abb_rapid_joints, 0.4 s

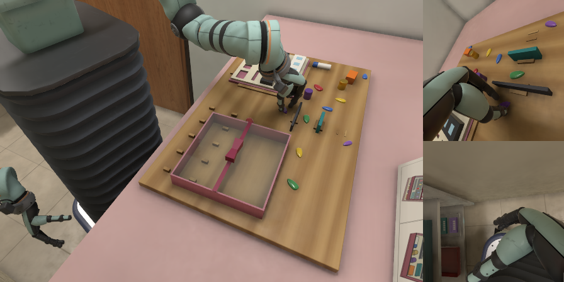R joints -28 13 -19 65 -143 1 -79, 135 -236 551, 67 57 -47, -5 -60 -80, 81, tips 13 -10 103, 18 89 104, 3 90 105. L joints 17 12 -9 97 25 -127 121, 450 308 831, -1 -3 -100, -34 -94 3, 6, tips 12 -26 105, 13 -52 105, 6 -37 59. Torso joints 312. Base. Camera 661 -176 1255, -47 48 -74, 74 68 -2
T_ROB_R: MoveAbsJ [-27.9,12.6,-18.9,65.0,-143.2,1.3,-78.7], vmax, fine, tool0;
T_ROB_R: g_MoveTo 80.6;
T_ROB_R: Set_thumb [12.7,-10.5,103.3];
T_ROB_R: Set_index [17.8,89.1,104.2];
T_ROB_R: Set_middle [3.4,89.7,105.3];
T_ROB_L: MoveAbsJ [17.4,12.5,-8.6,96.6,24.7,-127.5,121.5], vmax, fine, tool0;
T_ROB_L: g_MoveTo 6.2;
T_ROB_L: Set_thumb [12.4,-25.6,104.8];
T_ROB_L: Set_index [12.8,-52.3,105.4];
T_ROB_L: Set_middle [5.5,-36.6,58.8];
Set_torso [312.2];
Set_base [0.0,0.0,0.0];

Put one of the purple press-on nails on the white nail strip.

T_ROB_R: MoveAbsJ [-27.9,12.6,-18.8,65.1,-143.4,1.4,-78.8], vmax, fine, tool0;
T_ROB_R: Set_thumb [12.6,-10.3,103.3];
T_ROB_R: Set_index [17.8,89.0,104.3];
T_ROB_R: Set_middle [3.4,89.6,105.3];
T_ROB_L: MoveAbsJ [19.0,9.6,-4.8,94.8,24.0,-131.2,124.9], vmax, fine, tool0;
T_ROB_L: g_MoveTo 6.7;
T_ROB_L: Set_thumb [12.5,-24.6,104.8];
T_ROB_L: Set_index [12.6,-53.0,105.4];
T_ROB_L: Set_middle [5.5,-36.5,62.7];
